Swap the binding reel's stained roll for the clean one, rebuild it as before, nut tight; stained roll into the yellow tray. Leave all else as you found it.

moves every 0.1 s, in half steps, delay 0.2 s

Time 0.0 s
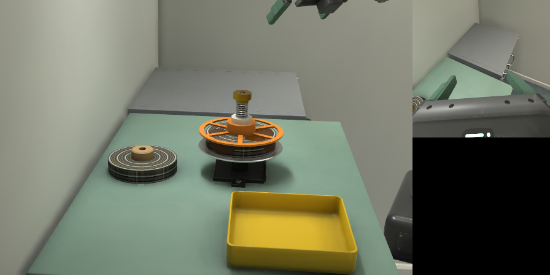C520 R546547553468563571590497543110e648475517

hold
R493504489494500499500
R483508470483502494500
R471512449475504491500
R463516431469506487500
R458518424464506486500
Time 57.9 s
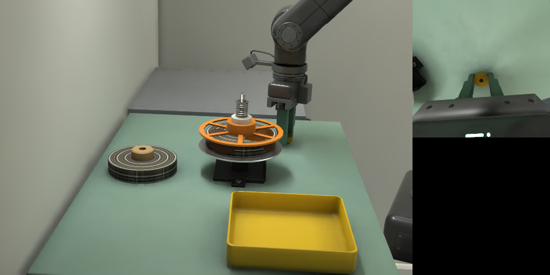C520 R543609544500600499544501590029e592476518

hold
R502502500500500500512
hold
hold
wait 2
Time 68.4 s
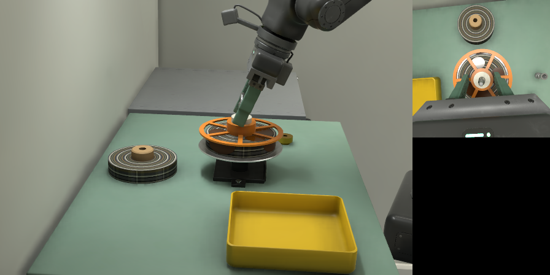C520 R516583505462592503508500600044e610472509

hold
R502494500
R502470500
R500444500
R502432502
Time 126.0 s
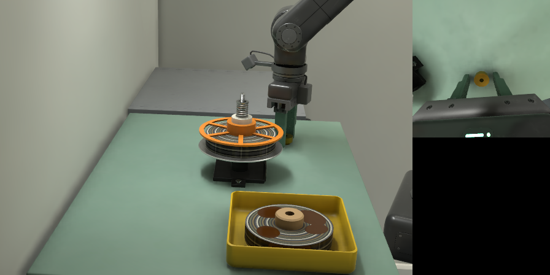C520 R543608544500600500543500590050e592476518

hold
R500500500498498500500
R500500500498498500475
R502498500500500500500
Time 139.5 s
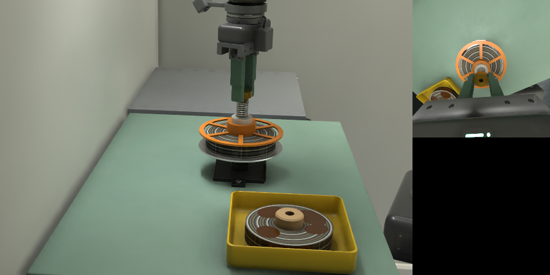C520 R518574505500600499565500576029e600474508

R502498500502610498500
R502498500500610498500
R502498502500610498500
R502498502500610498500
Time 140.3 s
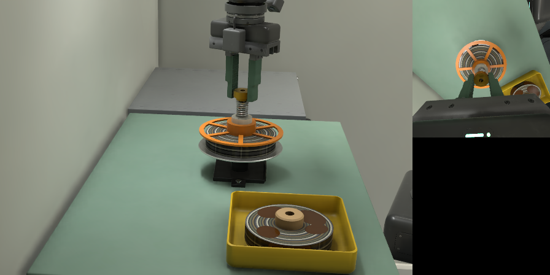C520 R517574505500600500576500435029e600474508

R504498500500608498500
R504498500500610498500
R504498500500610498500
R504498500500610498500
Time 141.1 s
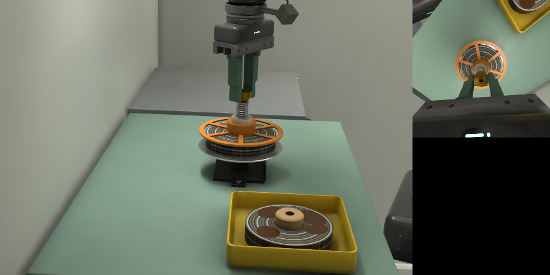C520 R517574505500600499428500431029e600474508

R502498498500610498500
R502498498500610498500
R502498498500608498500
R502498500500608498500
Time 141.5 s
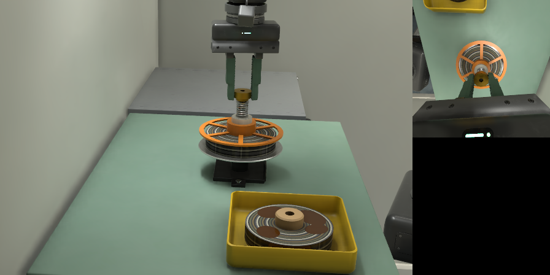C520 R517574505500600499400500507029e600474508

R502498500500610500500
R502498500500608500500
R502498500500572498500
R502498500500528498500
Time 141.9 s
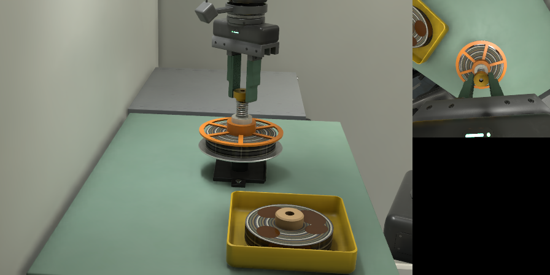C520 R518574505500600499438500578029e600474508

hold
hold
R502498500500500500510
hold
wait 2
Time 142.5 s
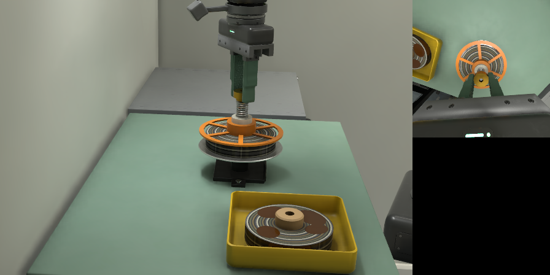C520 R518574505500600499457501590029e600474508

hold
hold
R500500500500496500500
R500500500500462500500
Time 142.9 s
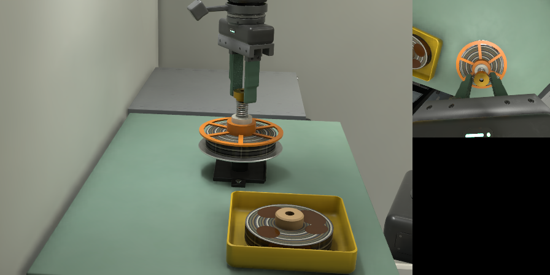C520 R518574505500600499457501590039e600474508

R502500500500418500500
R502498502498396500500
R502498502498392500500
R500500502498392502500
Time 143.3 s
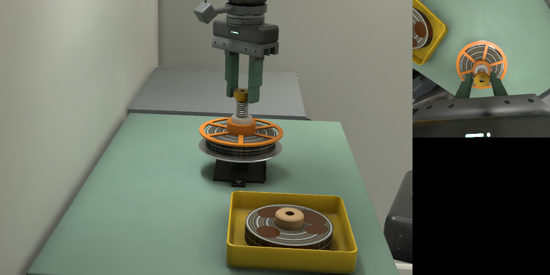C520 R518574505501600499424501565039e600474507

R502500500500390502500
R502498500500390502500
R502498500500390500500
R500500502500390500500
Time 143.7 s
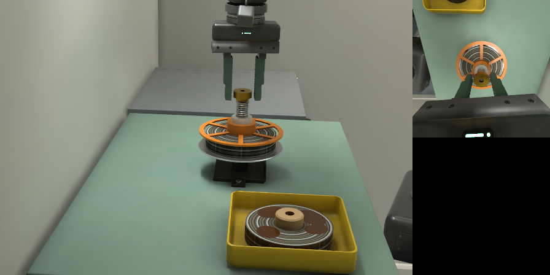C520 R518574505500600499403500478039e600474508

R500500502498392500500
R502498502498392500500
R502498500500390500500
R502500500500390502500
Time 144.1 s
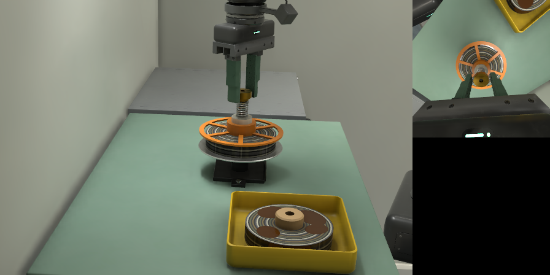C520 R518574505501600499442499419039e600474508

R500500502500390502500
R500498502500390500500
R502498500500392500500
R502500500498392500500
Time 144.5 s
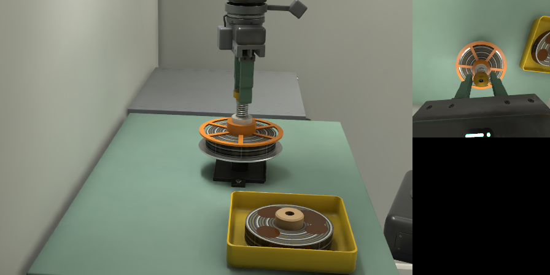C520 R518574505501600500522500402039e600474508

R502500502498390500500
R500500502500390502500
R502500500500390502500
R502498500500390500500
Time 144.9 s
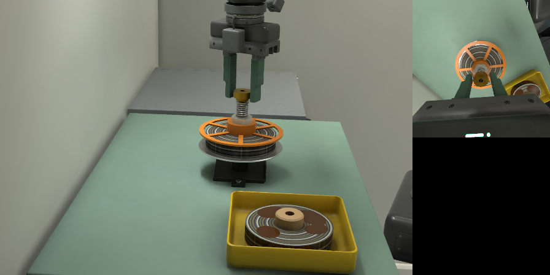C520 R518574505501600500592499460039e600474507

R500498500500392500500
R500500500498392502500
R502500502498390502500
R502498502500390500500
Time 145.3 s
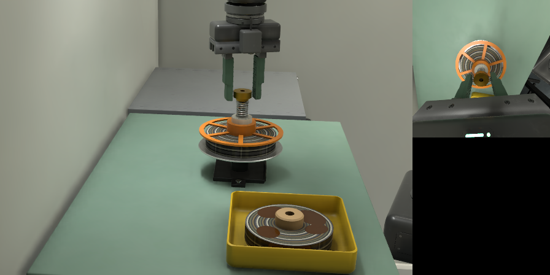C520 R518574505500600500591500541039e600474507

R500498500500394500500
R500500500498428500500
R502500502500472500500
hold
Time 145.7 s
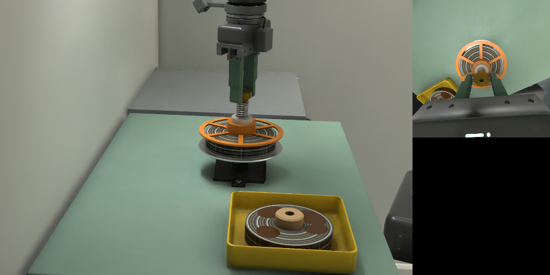C520 R518574505501600499541500591039e600474507

hold
R500498500498500500486
hold
hold
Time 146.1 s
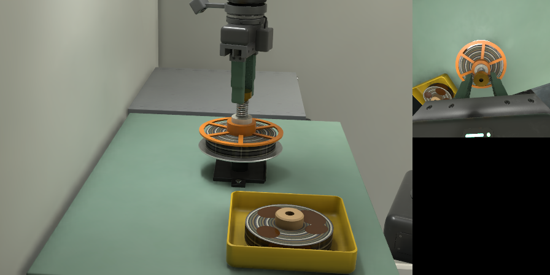C520 R518574505501600500539500592039e600474507

hold
hold
R502500500
R502500500500504502495
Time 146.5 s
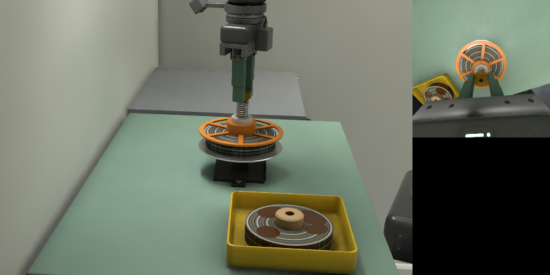C520 R518574505501600499539500592029e600474508

R502500500500538500500
R502500500500582500500
R502500500502604500500
R502500500502608500500
R502500500500610498500
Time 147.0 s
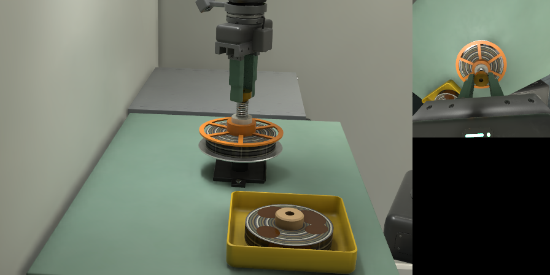C520 R518574505500600499565500576029e600474508

R502500500500610498500
R502500500500610498500
R502500500500610498500
R502500500500608498500
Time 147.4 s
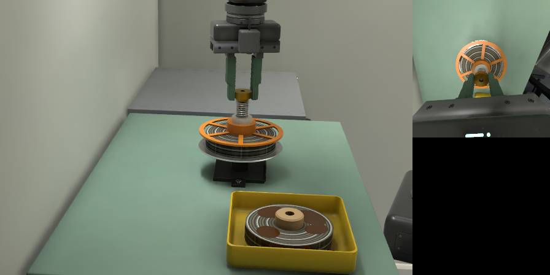C520 R517574505500600500600500503029e600474508

R502500500500608498500
R502500500500610498500
R502500500500610498500
R502500500500610498500
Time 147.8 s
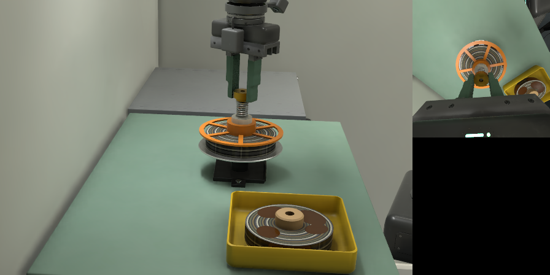C520 R517574505500600500570500428029e600474508

R502500500500610498500
R502500500500610498500
R502500500500610498500
R502500500500610498500
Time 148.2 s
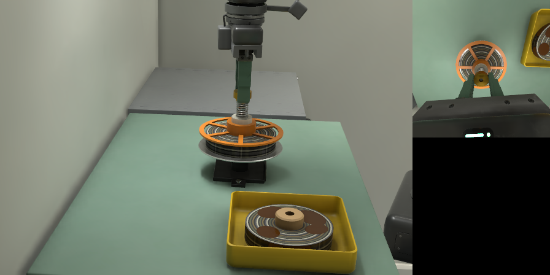C520 R517574505500600500493500400029e600474507

R502500500500610498500
R502500500500610500500
R502500500500608500500
R502500500500608498500
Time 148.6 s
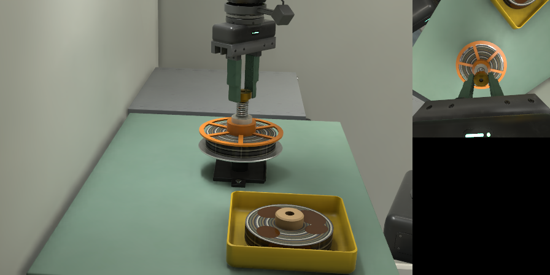C520 R517574505500600499415500447029e600474508

R502500500500610498500
R502500500500610498500
R502500500500610498500
R502500500500610498500
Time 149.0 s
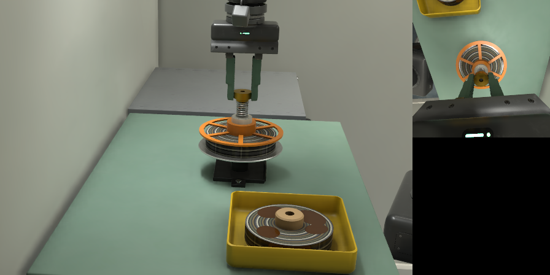C520 R517575505500600499404500527029e600474508

R502500500500606498500
R502500500500572498500
R502500500500528498500
hold
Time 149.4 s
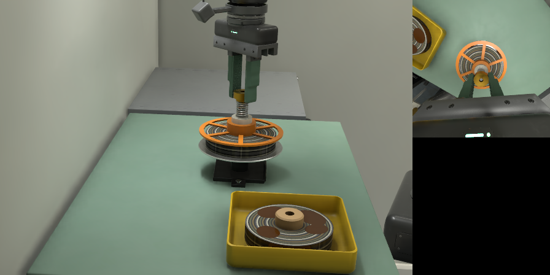C520 R518575505500600499446501584029e600474508

hold
R502500500500500500510
hold
hold
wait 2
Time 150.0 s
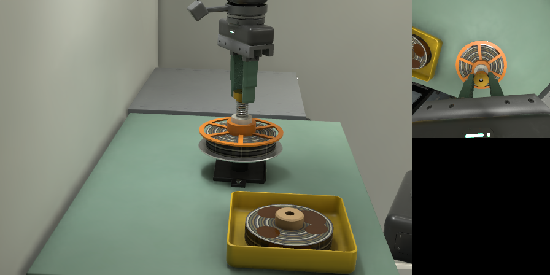C520 R518575505500600499457501590029e600474508

hold
R500498500500482500500
R500498500500440500500
R502500502500406500500
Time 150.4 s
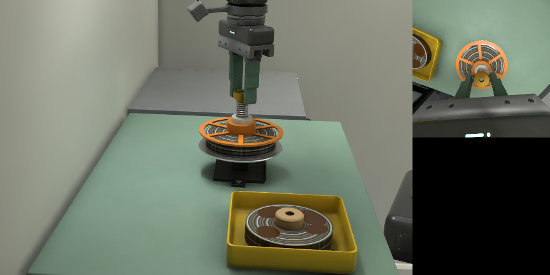C520 R518575505500600499455501589039e600474508

R502500502498392500500
R502498500498390500500
R500498500500392502500
R500500502500392502500
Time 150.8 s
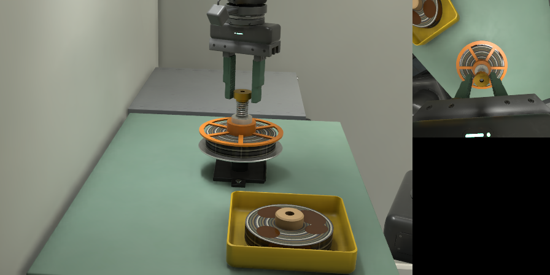C520 R518575505501600499408501539039e600474508

R502500502498390500500
R502498500498390500500
R500498500500390502500
R502500502500390502500
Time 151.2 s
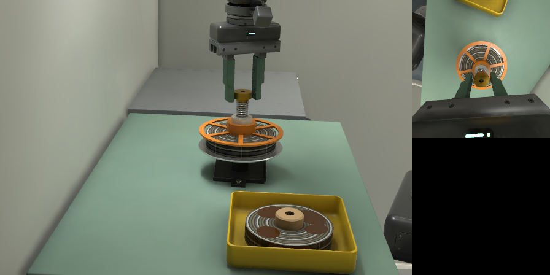C520 R518575505501600499409500458039e600474508

R502500502500390500500
R500498500500392500500
R500498500498392500500
R502500502498390500500
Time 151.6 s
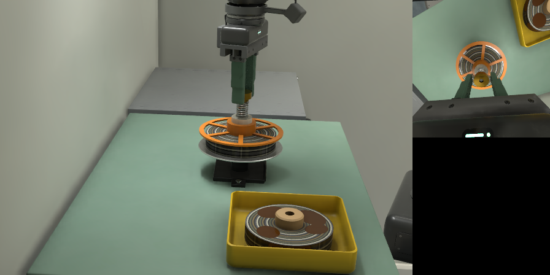C520 R518575505501600499470500404039e600474508

R502500502500390502500
R502500500500390502500
R502498500500390500500
R500498502500392500500
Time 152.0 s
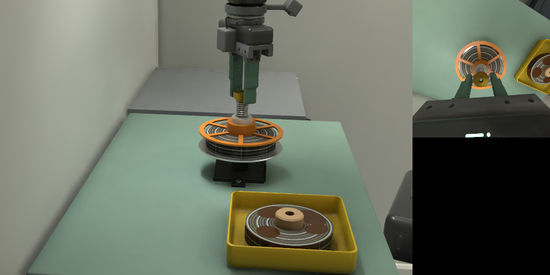C520 R518575505501600499551499414039e600474507

R500500502500392502500
R502500500498390502500
R502498500498390500500
R500498502500390500500
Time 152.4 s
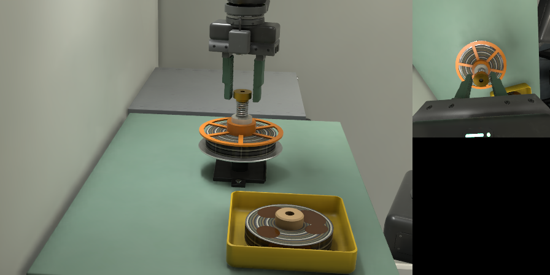C520 R518575505500600500598500480039e600474507

R500500502500390502500
R502500500500392502500
R502498500500392500500
R502498500498408500500
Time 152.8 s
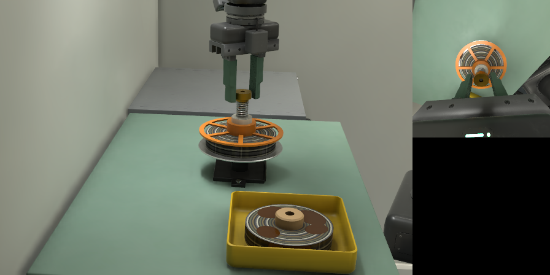C520 R518575505500600500580500560039e600474507

R500500500498450500500
hold
hold
hold
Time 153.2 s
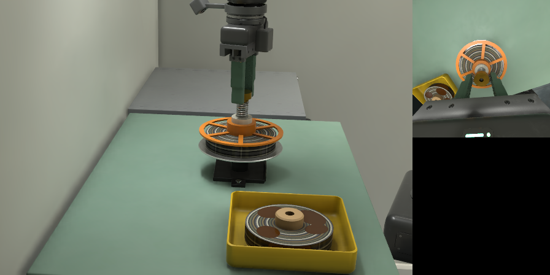C520 R518575505501600499539500592039e600474507

R502498502500500500486
hold
hold
hold
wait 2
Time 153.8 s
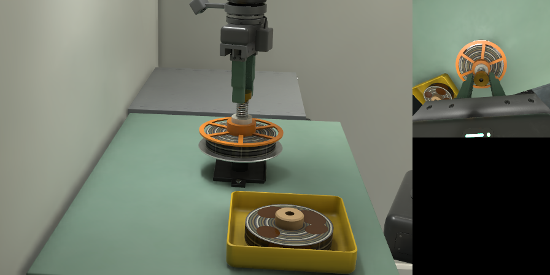C520 R518575505501600499539500592030e600474507

R500500500500518500495
R500500500500560500500
R500500500500594500500
R502500500502608500500
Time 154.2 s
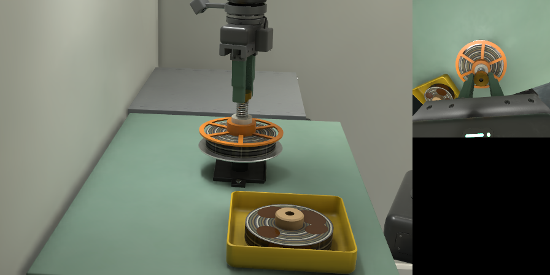C520 R518575505501600499544500590029e600474507

R502500500502610500500
R502500502502610498500
R502500502500610498500
R502500502500610498500
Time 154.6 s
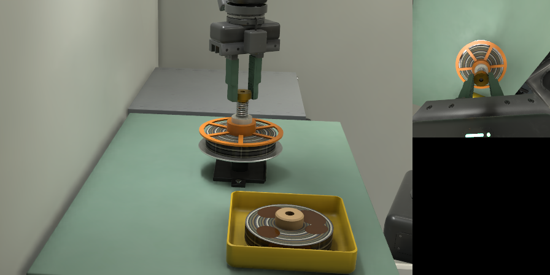C520 R518575505500600500594500534029e600474507

R502500502500608498500
R502500500500608498500
R502500500500610498500
R504500500500610498500
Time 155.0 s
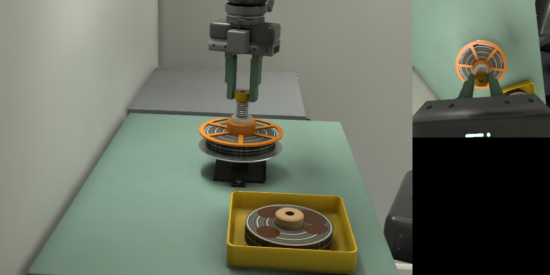C520 R517575505500600499588500453029e600474508

R504500500500610498500
R504500500500610496500
R504500500500610496500
R504500500500610498500
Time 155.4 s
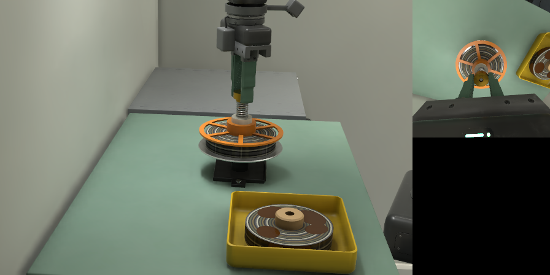C520 R517575505500600500524500403029e600474507

R504500500500610500500
R504500500500610500500
R504500500500610498500
R504500500500608498500
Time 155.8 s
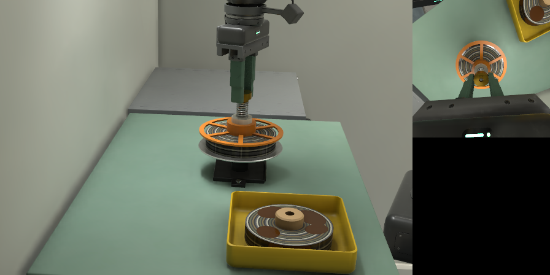C520 R517575505500600499444500417029e600474508

R502500498500608498500
R502500498500610498500
R502500498500610498500
R502500498500610498500
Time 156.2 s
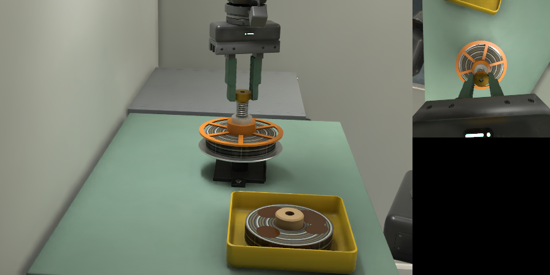C520 R517575505500600499401500486029e600474508

R502500498500610498500
R502500498500610498500
R502500498500592498500
R502500500500550500500
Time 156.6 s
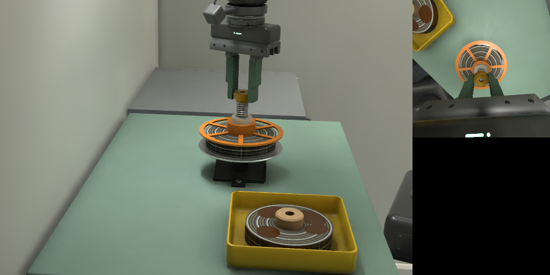C520 R518575505500600499423500564029e600474508

hold
hold
R502500500500500500510
hold
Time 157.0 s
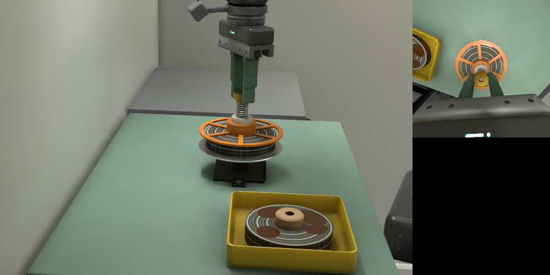C520 R518575505500600499457501590029e600474508

hold
hold
R500500500500496500500
R500498500500464500500
R500498500500424500500
